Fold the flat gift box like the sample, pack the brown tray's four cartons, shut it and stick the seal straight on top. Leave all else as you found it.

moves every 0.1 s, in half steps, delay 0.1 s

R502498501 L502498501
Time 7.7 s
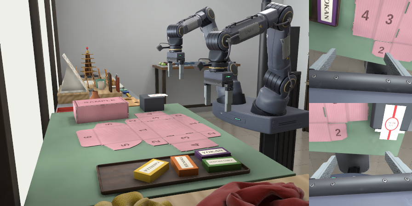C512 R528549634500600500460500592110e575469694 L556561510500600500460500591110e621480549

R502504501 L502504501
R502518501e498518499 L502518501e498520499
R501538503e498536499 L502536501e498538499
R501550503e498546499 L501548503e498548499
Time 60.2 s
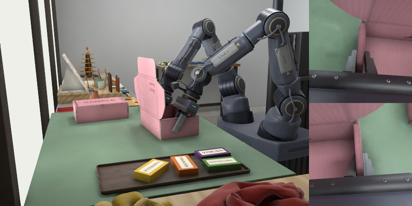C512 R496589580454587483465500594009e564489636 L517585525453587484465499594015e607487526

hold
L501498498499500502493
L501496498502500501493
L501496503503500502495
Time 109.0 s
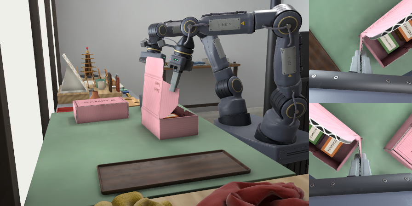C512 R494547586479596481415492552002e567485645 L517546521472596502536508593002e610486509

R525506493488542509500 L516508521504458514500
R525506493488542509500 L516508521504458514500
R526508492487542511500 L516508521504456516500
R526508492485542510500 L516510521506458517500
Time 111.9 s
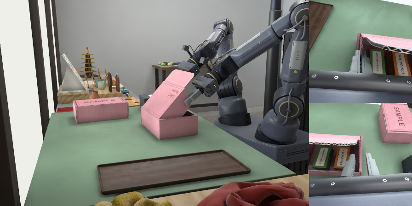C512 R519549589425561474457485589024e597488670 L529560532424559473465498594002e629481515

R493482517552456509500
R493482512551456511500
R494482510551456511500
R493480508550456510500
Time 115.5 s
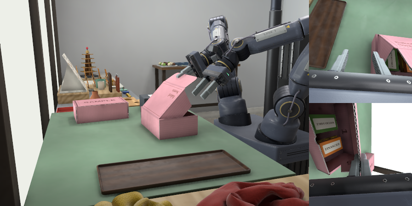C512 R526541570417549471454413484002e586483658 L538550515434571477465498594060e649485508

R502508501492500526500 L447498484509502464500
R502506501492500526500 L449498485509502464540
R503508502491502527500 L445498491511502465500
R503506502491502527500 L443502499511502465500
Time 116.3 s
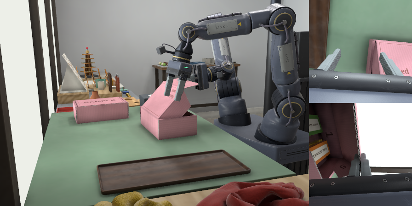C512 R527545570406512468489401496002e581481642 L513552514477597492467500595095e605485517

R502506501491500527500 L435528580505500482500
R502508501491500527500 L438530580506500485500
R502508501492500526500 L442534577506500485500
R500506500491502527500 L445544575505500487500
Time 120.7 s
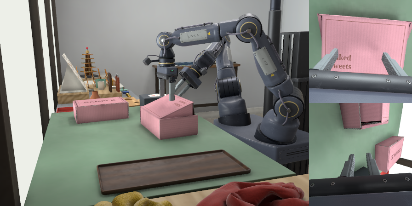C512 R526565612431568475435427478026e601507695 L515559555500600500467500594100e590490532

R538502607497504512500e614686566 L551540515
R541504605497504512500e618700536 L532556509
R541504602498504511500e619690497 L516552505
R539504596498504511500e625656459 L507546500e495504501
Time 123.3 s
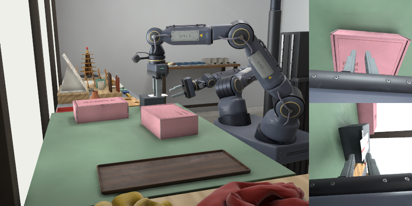C512 R523574658406526476475403494026e652549694 L503556545500600500467500594020e580496532

R503498499
hold
R503498499500500500496
R490502494500498500500
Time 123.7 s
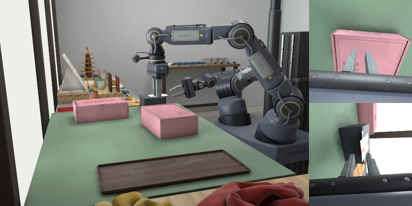C512 R523573658406526476475403494026e652549694 L503556545500600500467500594020e580496532

R468504488e447586552
R454502487e426596564
R455500490500502500500e426560552 Le500504500
R472498493e453522530
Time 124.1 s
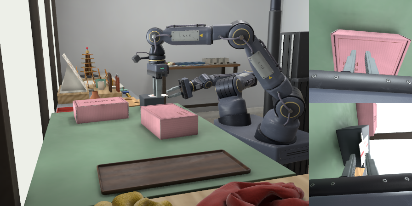C512 R517574656407526475475403494022e643562702 L503556545500600500467500594020e580497532

Re481506512
hold
R503498499500500500478
hold
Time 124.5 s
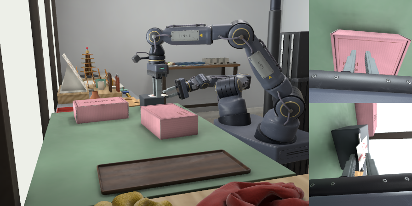C512 R513574655407526476475403494022e637565706 L503556545500600500467500594020e580496532

R501498498
hold
hold
hold
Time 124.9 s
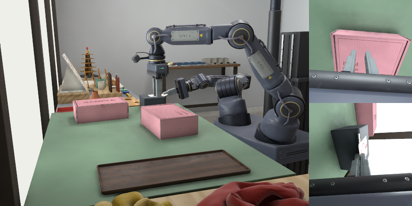C512 R513574655406526476475403494000e637565706 L503556545500600500467500594020e580496532

hold
R504500498500500500500
hold
hold
R496480495e490466506 Le502500501
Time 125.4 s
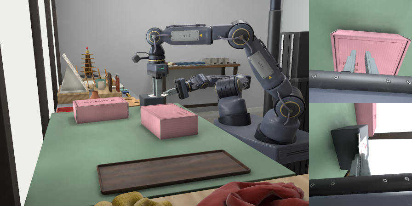C512 R513574655406526476475403494000e637566706 L503556545500600500467500594020e580496532

R489462496e483436509
R479448493e470430513
R477442492
R481430494
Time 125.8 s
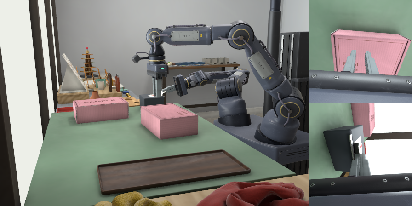C512 R510569654407526476474404494000e633556708 L503556545501600500467500594020e580497532

R481424489
R492428465
R503440439499498502500
R510466414
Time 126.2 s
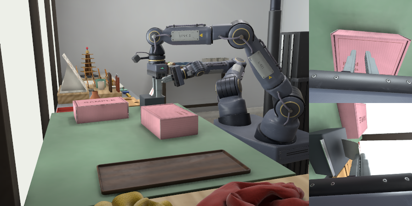C512 R506554651407526476474404494000e627541708 L503556545500600500467500594020e580496532

R513490401502496501500
R515500393
R517500390500496500500
R515500393e365422473
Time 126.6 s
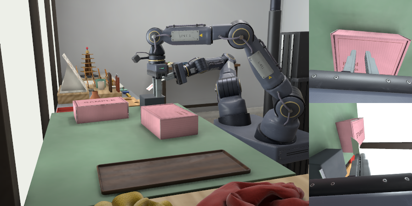C512 R509551632407526474475404492000e608535710 L503556545500600500467500594020e580496532

R515502393500496500500
R517502390
R519502391500498500500
R516500401499498502500
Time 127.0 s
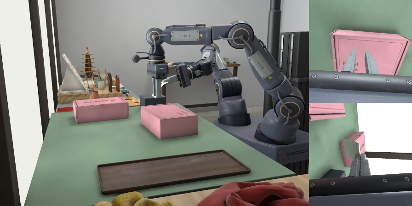C512 R512551609408526472475404492000e583514699 L503556545500600500467500594020e580496532

R513500408499496502500 L503498499
R514500416
R514498420
R513498422500498500500
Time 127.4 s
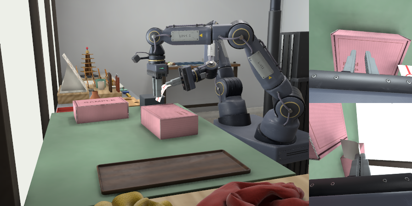C512 R514552590408525470476403492000e583487666 L503556545500600500467500594020e580496532

R512500415498496499500
R514504404499496497500
R517514402501496498500
R519528411
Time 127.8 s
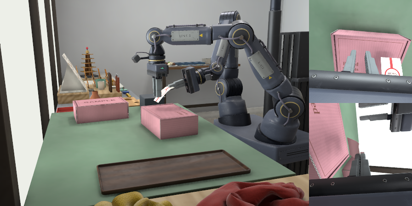C512 R517552572409526468476403492000e599478634 L503556545501600500467500594020e580496532

R518546444
R516562479500498500500
R515564502e498520423
R517560507e498522427
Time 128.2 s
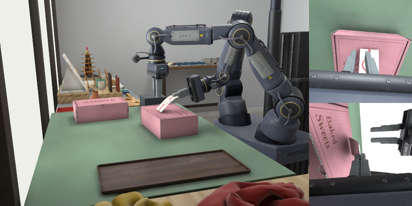C512 R520561559409526468476403491000e604481611 L503556545500600500467500594020e580496532

R513540505e498516451
R507516504e498506480
hold
hold
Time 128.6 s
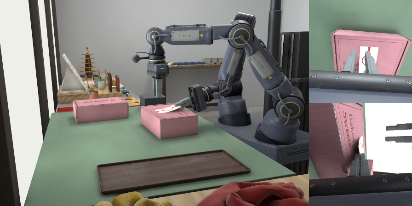C512 R522570560409526467476403491000e604485600 L503556545500600500467500594020e580496532

L506522517
L508546535
L509560544500498500500
L509558540
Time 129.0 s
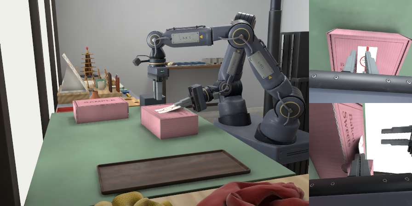C512 R522570560409526467476403491000e604484601 L504560548501600500467500594020e580496533

L507554525
R502498501500500500512 L504550509
L502530501
hold
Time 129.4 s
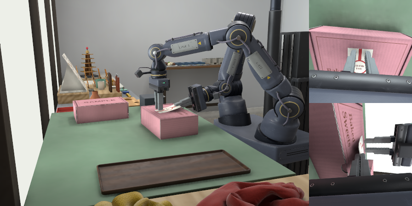C512 R522569560409526467476403491000e604484601 L505572553501600500466500594020e579497535

R502500501 L502502501
R508500502
R537498512
R569500524502500497500
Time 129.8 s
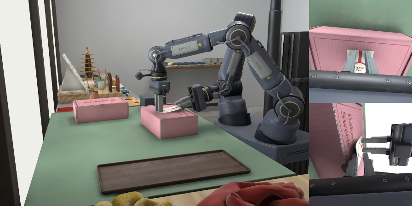C512 R522570560409526467476403491012e604484601 L505573553500600500466500594020e579497535

R576518528502500492500e547496531
R559542522504500489500e536508498
R525554509503500490500e513518457
R494550499502500492500e488522436 L504502500
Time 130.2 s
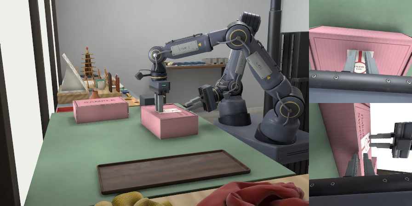C512 R536574565411531467471405490012e612484605 L505573553500600500466500594020e579497535

R486530496e485516454 L516502505
R495512497e492506482 L531504511
L544504516
L547504518
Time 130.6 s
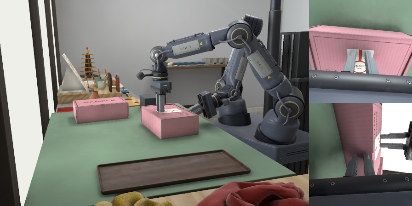C512 R535581565412534468468406489012e610487596 L507573554500600500466500594020e581495535

L546504517501500498500
L544504516
L546504517
L546504517
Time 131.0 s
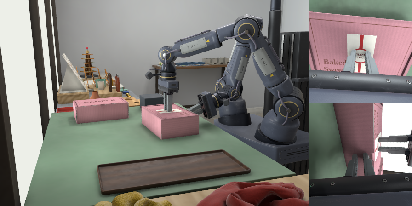C512 R535581565412534468468406489012e610487596 L515573557499600500466500594020e587491534

L546504517
L542504515
L531504511
hold
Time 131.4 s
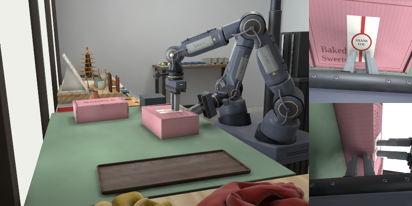C512 R535581565412534468468406489012e610487596 L523574560499600500466500594020e592488534

hold
hold
R519488511501500498538 L507464500501500498540
R536474521503500495540 L512426491
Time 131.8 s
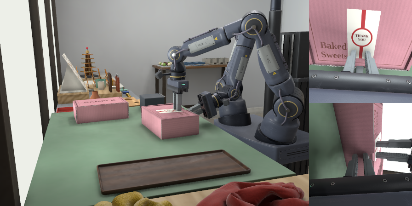C512 R535581565412534468468406489012e610487596 L524574560499600500466500594020e593488534

R540464530503500490540 L521416468
R530460531505500487540 L533434443
R515458530507500483540 L539450428
R506454529506500481531 L545454422
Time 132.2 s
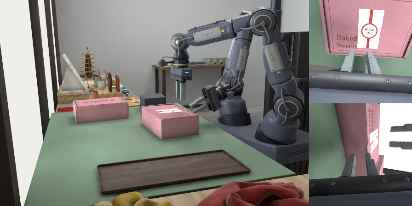C512 R541574570414540469462408486029e610481617 L528560554500600500466500594034e601485529

R502454529506500481500 L545458422
R500454528508500482500 L546458420
R501456526508500482500 L545458422
R504458525508500482500 L542460427
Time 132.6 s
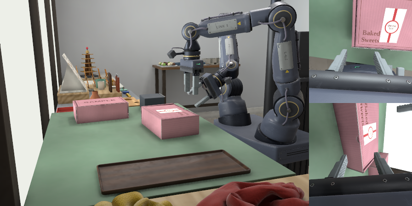C512 R542565576421554471449416482060e593480650 L537551538500600501466499594060e613482520

R503472518504500489500 L527474453
L512490484
hold
hold
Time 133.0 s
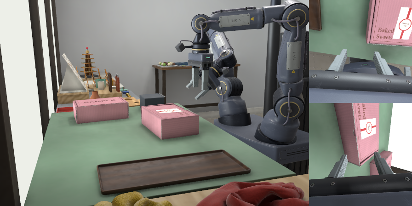C512 R542559579426562473442421479060e582486664 L543545528500600501466500594060e621482517

hold
hold
hold
L501500503
hold
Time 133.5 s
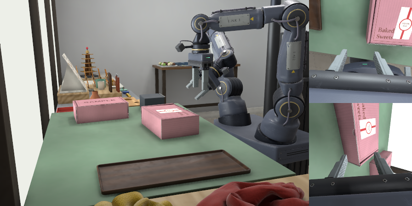C512 R542559579426561473442421479060e583486664 L543546528500600500466500594060e620482517

hold
hold
hold
hold
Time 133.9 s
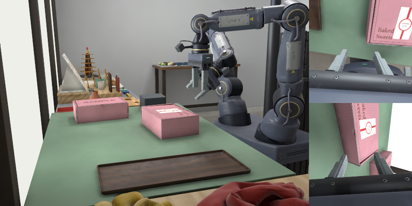C512 R542559579426561473442421479060e583486664 L543546528500600500466500594060e620482517

hold
hold
hold
hold
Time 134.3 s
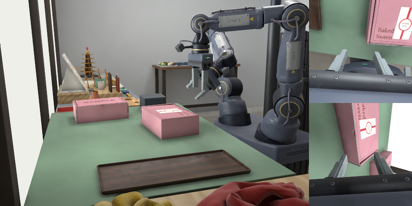C512 R542559579426561473442421479060e583486664 L543546528500600500466500594060e620482517

done
